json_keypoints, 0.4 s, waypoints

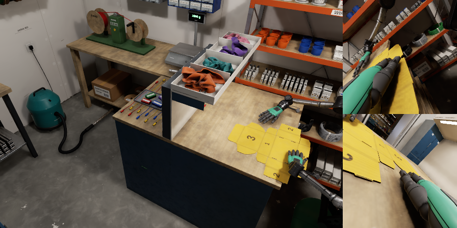R 610 -234 816, 19 35 -92, 42 82 39, 30, tips 56 104 74, 27 144 97, 4 153 102, -18 142 101, -40 123 85. L 381 92 819, 1 -31 -95, -3 95 -31, 30, tips 56 -104 75, 27 -144 96, 4 -154 101, -18 -145 98, -40 -123 85. Base. Camera 532 1271 1982, 39 -67 -63, -86 -51 1
{"right": {"points": [587.1, -275.0, 926.1, 599.2, -254.0, 805.9, 620.0, -213.1, 825.6], "thumb": [55.6, 103.5, 74.1], "index": [26.6, 143.8, 96.5], "middle": [4.2, 153.3, 101.9], "ring": [-17.6, 142.1, 101.2], "little": [-39.7, 122.5, 85.4]}, "left": {"points": [379.8, 129.4, 933.5, 380.7, 115.9, 811.7, 382.1, 68.4, 827.2], "thumb": [55.9, -103.7, 74.8], "index": [26.9, -143.6, 96.4], "middle": [4.0, -153.8, 101.4], "ring": [-18.0, -144.6, 97.5], "little": [-39.6, -122.7, 84.8]}, "base": [0.0, 0.0, 0.000]}

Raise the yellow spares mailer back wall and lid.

{"right": {"points": [587.5, -275.3, 925.9, 599.6, -254.3, 805.8, 620.3, -213.7, 825.2], "thumb": [56.0, 103.7, 74.8], "index": [26.6, 143.0, 97.1], "middle": [4.3, 152.9, 102.7], "ring": [-17.5, 144.4, 96.9], "little": [-39.9, 122.8, 84.5]}, "left": {"points": [378.8, 129.4, 931.1, 383.4, 115.9, 809.4, 384.4, 68.7, 824.8], "thumb": [55.7, -104.1, 74.4], "index": [27.0, -142.7, 97.0], "middle": [4.1, -152.5, 103.1], "ring": [-17.6, -144.4, 97.9], "little": [-39.4, -122.8, 85.0]}, "base": [0.0, -0.2, 0.000]}
